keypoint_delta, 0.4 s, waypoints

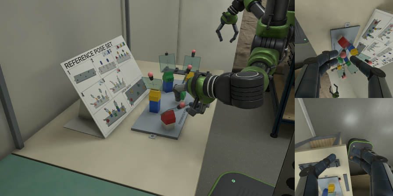R 454 376 1430, -1 100 -7, 92 -2 -38, 39, tips 0 -28 145, 12 28 146, -12 28 146. L 117 381 687, -26 72 65, -83 -51 24, 29, tips 0 24 145, 12 -22 146, -12 -22 147. Base. Camera 550, 0 47 88, 100 0 0

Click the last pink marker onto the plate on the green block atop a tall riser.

R455526400505498507490501562t500509499i500492499m500492499 L499467472502519485511517478t500500500i500500500m500500500 B500500500
